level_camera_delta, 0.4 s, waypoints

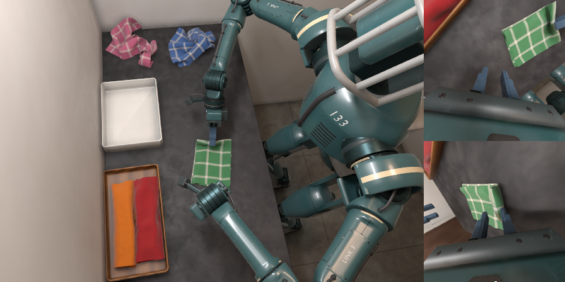R 63 1025 473, 0 76 -65, 1 65 76, 27. L 49 957 240, 2 98 22, 71 -16 68, 29. Camera 1063, 5 91 42, 100 -6 0

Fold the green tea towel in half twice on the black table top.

R500508494 L500500500
